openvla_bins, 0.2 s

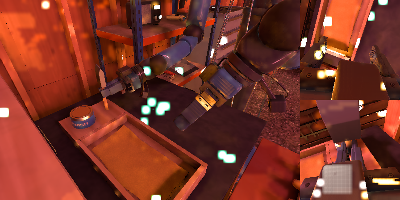R -159 -28 579, -83 47 -29, -51 -47 72, 11. L 93 33 379, -52 65 56, 57 -23 79, 94. Base. Camera 416, -2 -83 -56

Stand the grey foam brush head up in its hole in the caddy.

128 131 130 128 128 128 1 128 128 128 128 128 128 254 128 128 128
